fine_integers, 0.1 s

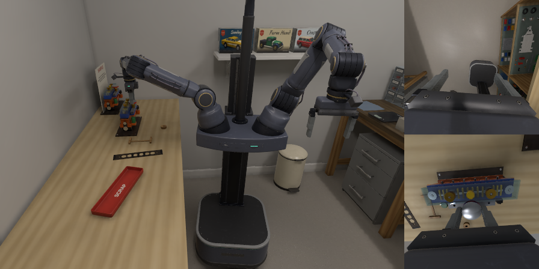R -145 -645 173, 0 0 -100, -98 -18 0, 45. L 495 237 321, 0 0 -100, 0 -100 0, 110. Base. Camera 1243 -130 697, -88 -6 -47, -7 100 1
-14481,-64454,17322,-24136,20109,-17,4538,49454,23659,32121,-31406,-1,28,11000,0,0,0

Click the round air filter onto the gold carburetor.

-14435,-64459,17248,-24134,20107,2,5538,49464,23666,32118,-31409,-2,39,11000,3,2,2
